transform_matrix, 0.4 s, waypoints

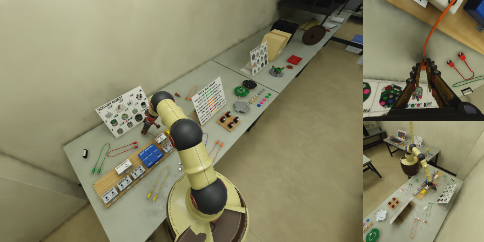R 745 -94 43, 29 33 -90, -49 86 16, 15. Base. Camera 36 137 1086, 44 -42 -80, -69 -72 0
matrix: -0.823 -0.487 0.293 0.745 -0.389 0.859 0.333 -0.094 -0.414 0.160 -0.896 0.043; gripper: 0.015
base: 0.000 0.000 0.000

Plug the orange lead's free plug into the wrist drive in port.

matrix: -0.747 -0.655 0.113 0.706 -0.647 0.756 0.100 -0.110 -0.151 0.002 -0.989 0.190; gripper: 0.000
